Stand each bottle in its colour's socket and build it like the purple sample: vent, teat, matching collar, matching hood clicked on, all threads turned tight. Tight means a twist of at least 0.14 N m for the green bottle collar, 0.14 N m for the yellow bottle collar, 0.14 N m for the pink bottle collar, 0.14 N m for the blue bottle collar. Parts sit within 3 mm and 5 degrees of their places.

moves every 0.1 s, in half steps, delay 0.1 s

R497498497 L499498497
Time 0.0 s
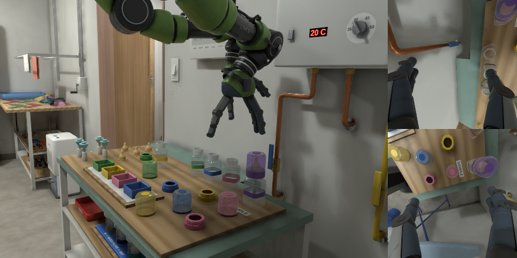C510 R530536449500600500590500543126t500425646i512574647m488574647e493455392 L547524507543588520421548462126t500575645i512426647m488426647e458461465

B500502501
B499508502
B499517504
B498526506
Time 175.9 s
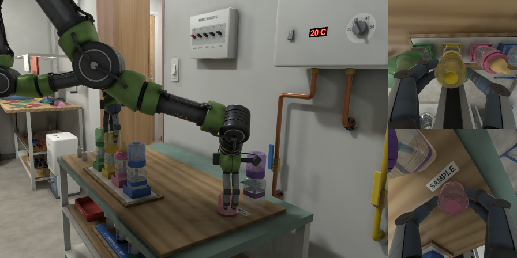C510 R527586455501600500503500400047t500468645i512532647m488532646e448496432 L430557519499600500549500413046t500531644i512468646m488468645e338511519

Rt500502500 L495528502
Rt500502500i500498500m500498500 L493508502
Rt500501500i500499500m500499500 L493486502
L496476501
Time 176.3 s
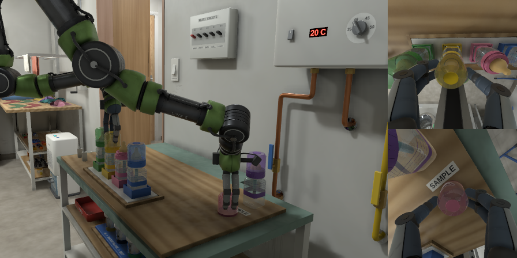C510 R527586455501600500503500400048t500467646i512532647m488532647e448497432 L430557519499600500549501413046t500531644i512468646m488468646e338511519

L496472501
L496474499
hold
L496492499
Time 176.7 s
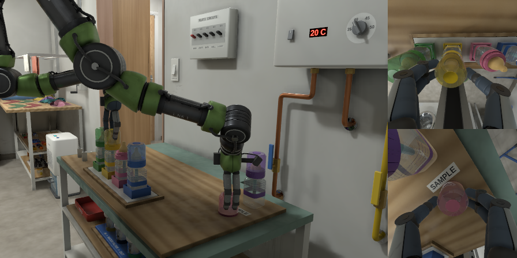C510 R527586455501600500503500400049t500466646i512532647m488532647e448497431 L430554520498600500550501413046t500531644i512467646m488467646e338511519

Ri500499500
hold
Lm500526492
hold
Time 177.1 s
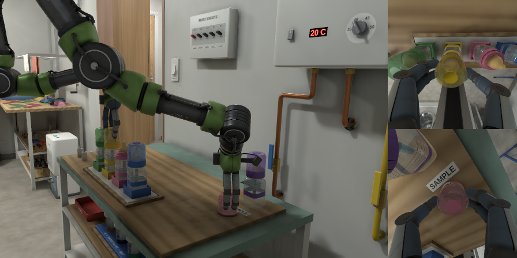C510 R527586455501600500503500400049t500466646i512532647m488532647e448497431 L430553519498600500550501413046t500531644i512467646m488467646e338511519

R496480501t500505499i500496499m500496499 L498506499t500476493i500522495m500521495
R496454501t500508498i500494499m500494499 L496516499t500481495i500518496m500517496
R485422506500498500500t500509498 L496522501t500484497i500515497m500514497
R469394515500494500500i500493499m500493499 L496520501t500487498i500512498m500512498
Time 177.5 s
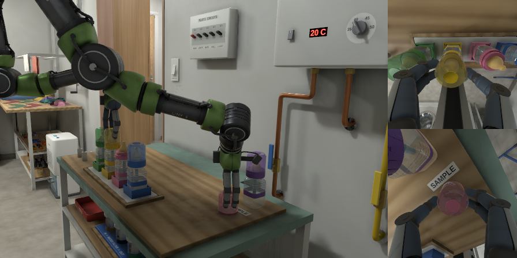C510 R527582455501600500503500400048t500468645i512532647m488532647e445499431 L430555519498600500550501413047t500531644i512467646m488467646e338511519

R447384526500492500500 L497514501t500494499i500506499m500506499
R426384536497490501500 Lt500499499i500499500m500499500
R410392547497490501500 Lt500501499i500498500m500498500
R400402552499490502500 L497500501t500502500i500497500m500497500
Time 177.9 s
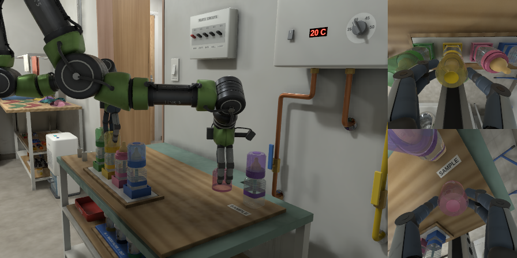C510 R519564459501600500508500400046t500468645i512531647m488531647e433505432 L430557519498600500550501413050t500533644i512467646m488467646e338511519

R391414558499490502500 L497484501t500503500i500496500m500496500
R386422560499488502500 L497460501t500501500i500499500m500499500
R381430563500488500500 L497428503500498500500t500501500
R379436564500488500500 L495402507501496498500
